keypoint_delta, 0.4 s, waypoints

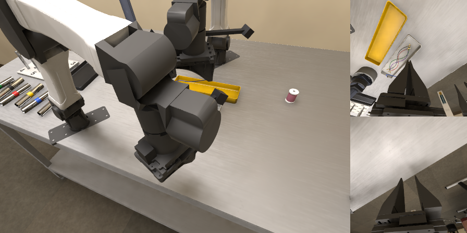R -7 372 228, 5 100 -3, 69 -6 -72, 30. L 68 338 448, 1 100 2, 2 2 -100, 3. Camera 478, -7 74 67, 100 9 0

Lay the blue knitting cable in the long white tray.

R500500500500500500500500500 L506558501504501514504499505
